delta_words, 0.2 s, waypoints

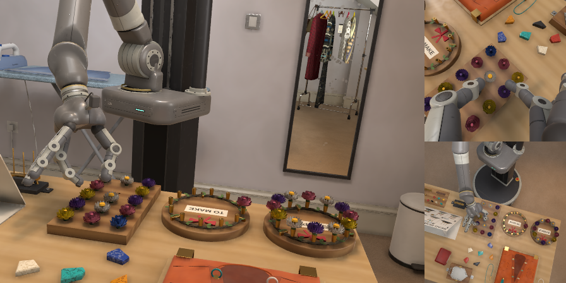R -238 350 879, 33 83 -46, -80 -1 -60, 40, tips 0 -33 175, 30 124 157, 0 30 178, -30 125 157. Camera 453, 2 28 96, 100 -8 0

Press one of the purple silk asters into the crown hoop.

R left 34 down 26 near 2 tipaway 0 close 1t500501500i500500500m500500500r500499501
